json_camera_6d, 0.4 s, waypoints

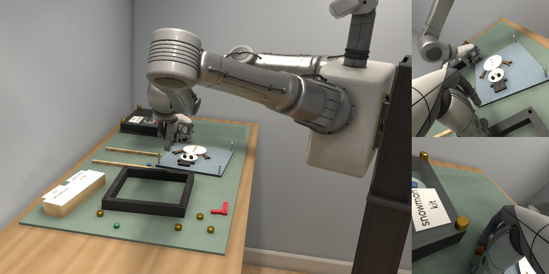R -106 17 1711, -11 89 45, 90 -10 43, 14, tips 16 30 122, 18 72 123, 7 47 80, -11 44 71. L -115 34 1364, -7 93 35, 0 35 -94, 13, tips 16 -30 122, 18 -72 123, 7 -47 80, -11 -43 71. Base. Camera 635, 6 -93 -35
{"right": {"position": [-0.106, 0.017, 1.711], "rotation": [-0.425, -0.454, 0.783, 0.898, -0.101, 0.428], "gripper": 0.014, "thumb": [0.016, 0.030, 0.122], "index": [0.018, 0.072, 0.123], "middle": [0.007, 0.047, 0.080], "ring": [-0.011, 0.044, 0.071]}, "left": {"position": [-0.115, 0.034, 1.364], "rotation": [0.998, 0.063, 0.025, 0.001, 0.349, -0.937], "gripper": 0.013, "thumb": [0.016, -0.030, 0.122], "index": [0.018, -0.072, 0.123], "middle": [0.007, -0.047, 0.080], "ring": [-0.011, -0.043, 0.071]}, "base": [0.000, 0.000, 0.000]}

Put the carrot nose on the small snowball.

{"right": {"position": [-0.106, 0.022, 1.712], "rotation": [-0.425, -0.455, 0.782, 0.898, -0.101, 0.429], "gripper": 0.012, "thumb": [0.017, 0.032, 0.122], "index": [0.018, 0.069, 0.124], "middle": [0.007, 0.047, 0.081], "ring": [-0.011, 0.044, 0.071]}, "left": {"position": [-0.115, 0.034, 1.363], "rotation": [0.998, 0.062, 0.025, 0.001, 0.350, -0.937], "gripper": 0.013, "thumb": [0.016, -0.029, 0.122], "index": [0.017, -0.071, 0.124], "middle": [0.007, -0.047, 0.079], "ring": [-0.011, -0.043, 0.072]}, "base": [0.000, 0.000, 0.000]}
